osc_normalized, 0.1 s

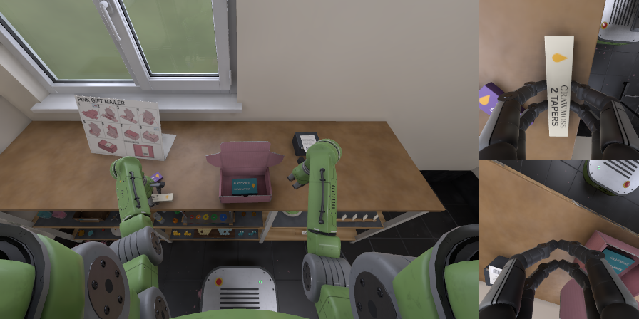R 465 -237 943, 20 0 -98, -43 90 -9, 0, tips 19 -8 146, 18 5 146, -18 6 146, -18 -7 146. L 447 394 814, 0 0 -100, -100 -5 0, 29, tips 18 22 146, 18 -23 146, -18 -22 146, -18 22 146. Base. Head 0 54. Camera 105 0 1600, 58 0 -81, 0 -100 0

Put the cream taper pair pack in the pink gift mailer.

[0.000, 0.000, 0.000, 0.000, 0.000, 0.000, 1.00, 0.000, 0.000, 0.000, 0.000, 0.000, 0.000, 0.000, 0.000, 0.000, 0.000, 0.000, 0.000, 0.008, -0.026, 0.063, 0.000, 0.000, 0.000, 0.78, 0.000, 0.000, 0.000, 0.000, 0.000, 0.000, 0.000, 0.000, 0.000, 0.000, 0.000, 0.000, 0.000, 0.000, 0.000, 0.000, 0.000]
